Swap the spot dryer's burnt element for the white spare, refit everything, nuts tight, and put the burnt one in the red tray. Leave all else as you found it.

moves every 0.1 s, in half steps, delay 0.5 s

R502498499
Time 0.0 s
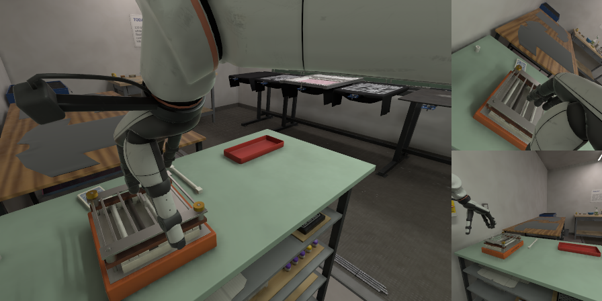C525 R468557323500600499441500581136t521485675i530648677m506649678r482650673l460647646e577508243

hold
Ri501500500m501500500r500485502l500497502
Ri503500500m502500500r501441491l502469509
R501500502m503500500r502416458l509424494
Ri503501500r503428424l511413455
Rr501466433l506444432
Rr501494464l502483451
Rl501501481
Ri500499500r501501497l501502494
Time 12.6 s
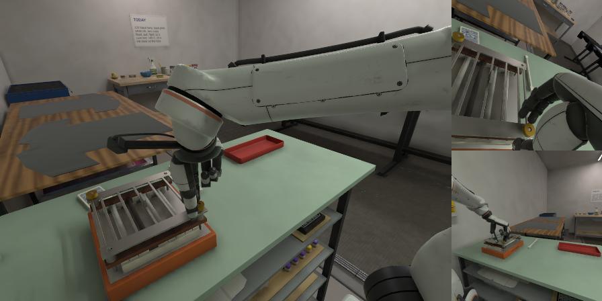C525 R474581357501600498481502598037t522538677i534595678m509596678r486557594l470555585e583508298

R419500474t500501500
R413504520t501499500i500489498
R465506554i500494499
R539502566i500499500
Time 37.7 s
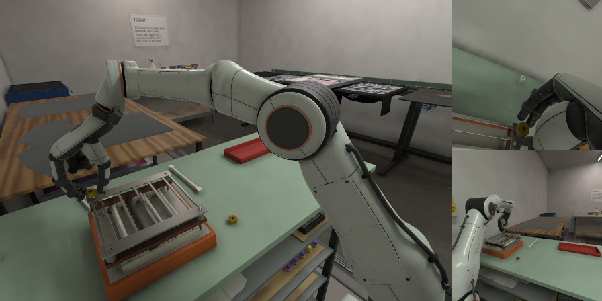C525 R410581372503600500404502472023t521544677i534589678m509588678r486557594l469555585e526524331

Rt501512497i499499499m500495498r500500496l501501496
Ri499497498r500500496
R502494499t500509498r500500496l501501496
R502488499r500500496l501501496
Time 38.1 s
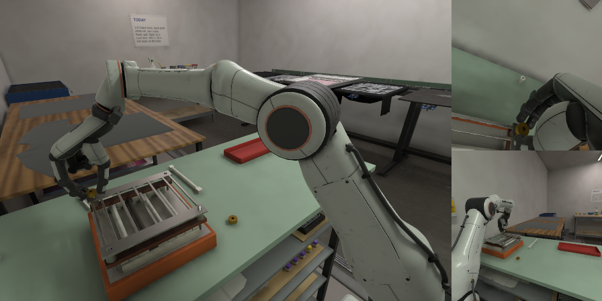C525 R410581372503600500404502472020t521544677i534584678m509585678r486557594l469555585e526524331

R502484499r500501496
Rr500501496l500501497
Rr500501496l500501497
hold
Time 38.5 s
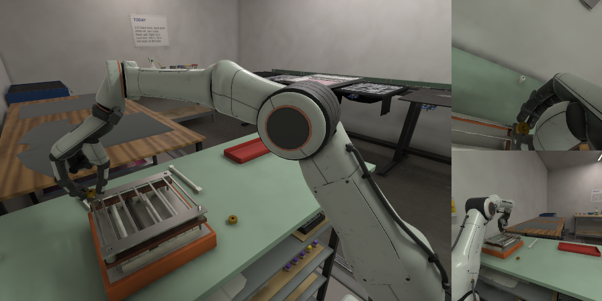C525 R410582372503600500404502472017t522547676i533586678m509585678r486557590l470556581e526524331

Rr500501496l500501497
R504490500
R504472500
R512458508r499502498l500501499
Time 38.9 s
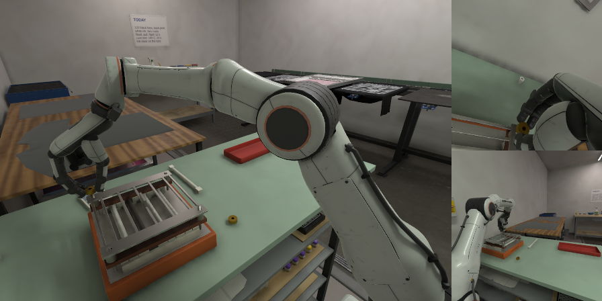C525 R410580372503600500404502472017t522547677i533585677m509585678r486558585l470558577e526524331

R526452524
R545464544
R561486561t500510497i499496499m500495498r500502499
R571506569t500511497i499495499m500494498
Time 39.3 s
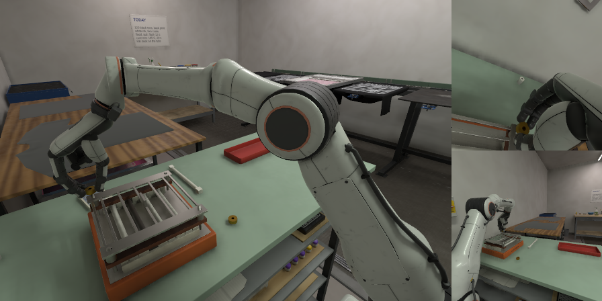C525 R410579372503600500404503472017t522547677i533585677m509585678r486559581l469559573e526524331

R576514574t500512496m500493497
R575512572t500512497
R575512572
R575512572
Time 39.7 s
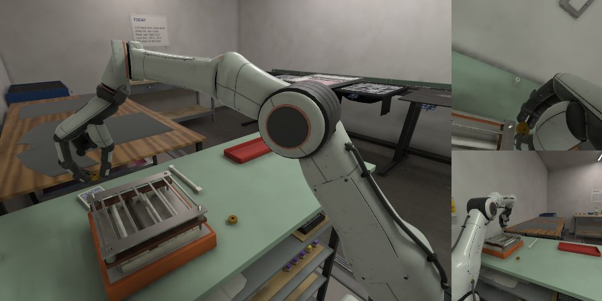C525 R416571379502600500404502472017t522547677i533585677m509585678r486560580l469560573e529523334

R576514574501502497500
R576514574
R576514574
R574512570
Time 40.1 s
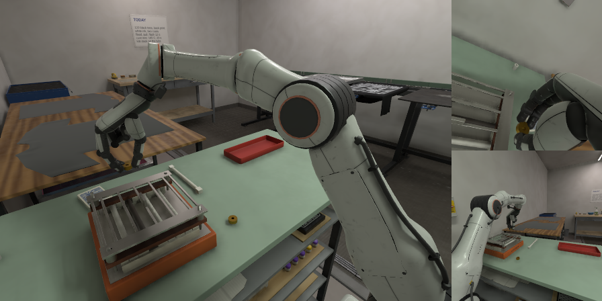C525 R430573393502600500404502472017t522548676i533586678m509585678r486561579l469560572e534522337

R575514572
R576514574
R576514574
R571518569
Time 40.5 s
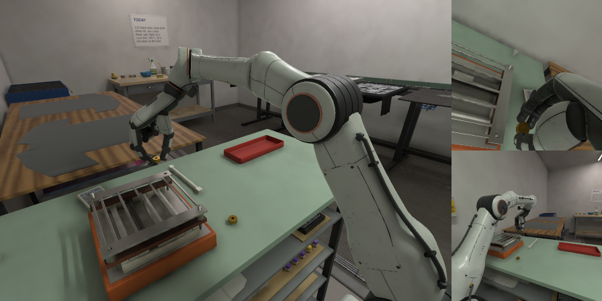C525 R446576410502600500404502473017t522547677i533585678m509585678r486561579l469560572e538523343

R565524565500502500500
R560536559
R548546547
R534558533501500497500
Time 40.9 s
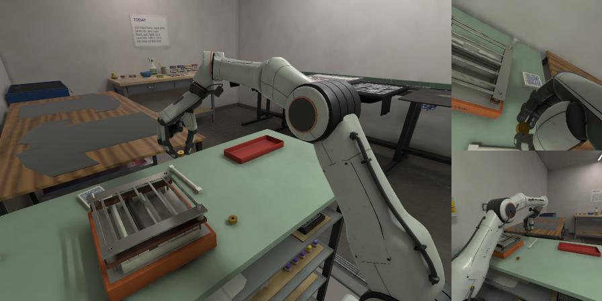C525 R461580426502600500404502473017t522547677i533585678m509585678r486561579l469560572e542527351

R518564516
R509568505
R503566501
R502556499
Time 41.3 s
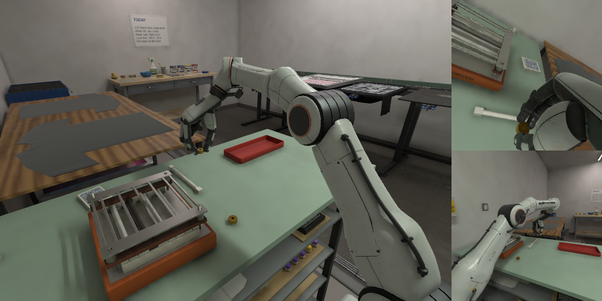C525 R475585441501600500404501473017t522547677i533585678m509585678r486561579l469560572e545533360

R501542497
R501524497
R501508497
hold
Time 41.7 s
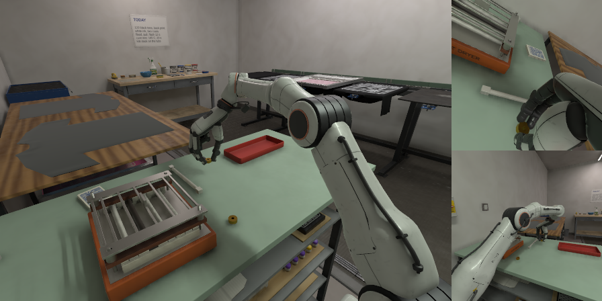C525 R480601446502600500404502473017t522547677i533585678m509585678r486561579l469560572e547536364

hold
hold
hold
R499498498
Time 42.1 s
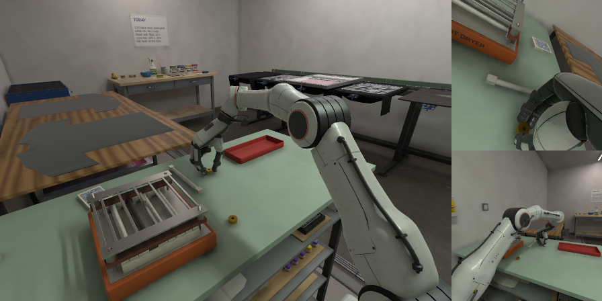C525 R480609446503600500404502473017t522547677i533585678m509585678r486561579l469560572e547536364

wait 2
R501496497
hold
R501498497
Rt500506498i500497499m500496498
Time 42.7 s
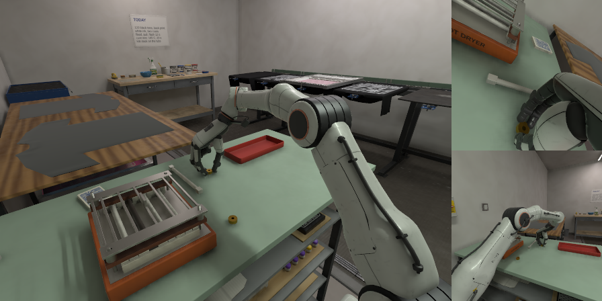C525 R480610446502600500404502473017t522547677i533585678m509585678r486561579l469560572e546536364

R502496499t500501500i500499500m500499500
R502494499t500499500i500501500m500501500
R501492497t500499500i500502500m500502500
R501488497t500498500i500503500m500502500
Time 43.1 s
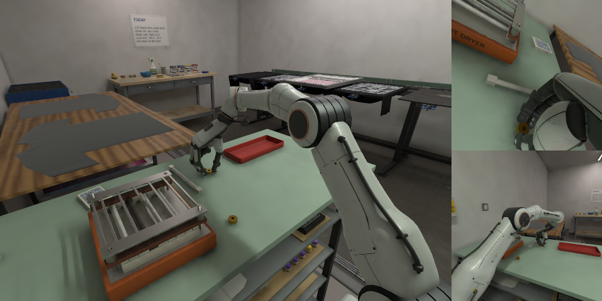C525 R480610446502600500404502473017t522547677i533585678m509585678r486561579l469560572e546536363

R501480497t500498500i500503500m500503500
R502476499t500492500i500508500m500508500r500499502l500499502
R502476499t500493500i500506500r500497509l501497507
R500482500t500495500r500498506l500498505
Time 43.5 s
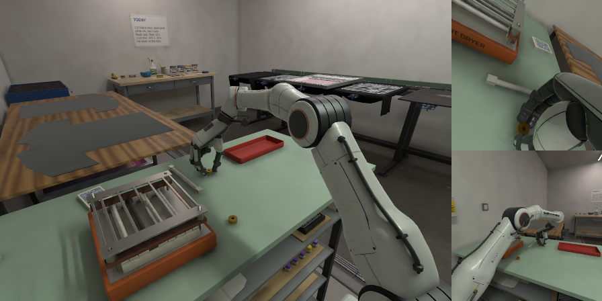C525 R480609446502600500404502473020t522545677i534587678m509586678r486561579l469560572e547535363

R499490498i500501500r500496506l501498507
Rr500497505l500500504
Rl501500502
Rr500500503l501500502
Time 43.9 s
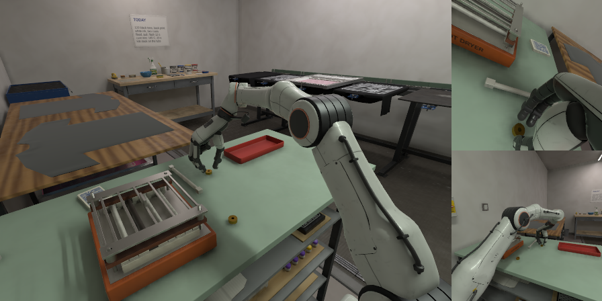C525 R480605446502600500404502473033t521539677i534594678m509594678r486560582l469558575e547535363

R501488497t500506500i500495500m500494500r500501504l501498503
R500466496
R495442483500498500500t500506500m500494500
R483422461501496502500t500503499m500498499r500501500
